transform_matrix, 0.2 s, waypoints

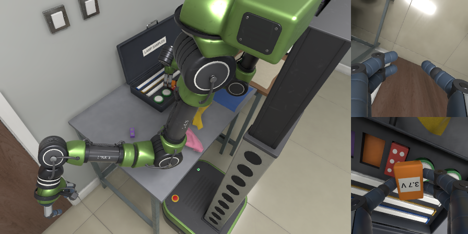R 461 -151 893, 0 0 -100, -43 90 0, 34, tips 0 -26 145, 12 26 146, -12 26 146. L 303 609 959, 0 0 -100, -34 94 0, 37, tips 0 28 146, 12 -26 147, -12 -26 147. Base. Camera -123 614 1761, 36 -52 -77, -78 -62 5
right matrix: -0.902 -0.431 -0.001 0.461 -0.431 0.902 0.000 -0.151 0.001 0.000 -1.000 0.893; gripper: 0.034; thumb: 0.000 -0.026 0.145; index: 0.012 0.026 0.146; middle: -0.012 0.026 0.146
left matrix: -0.942 -0.335 -0.005 0.303 -0.335 0.942 -0.005 0.609 0.006 -0.003 -1.000 0.959; gripper: 0.037; thumb: 0.000 0.028 0.146; index: 0.012 -0.026 0.147; middle: -0.012 -0.026 0.147
base: 0.000 0.000 0.000

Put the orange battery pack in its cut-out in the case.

right matrix: -0.957 -0.289 -0.002 0.460 -0.289 0.957 -0.001 -0.180 0.002 0.000 -1.000 0.892; gripper: 0.019; thumb: 0.000 -0.008 0.139; index: 0.012 0.010 0.142; middle: -0.012 0.011 0.142
left index: 0.012 -0.026 0.146
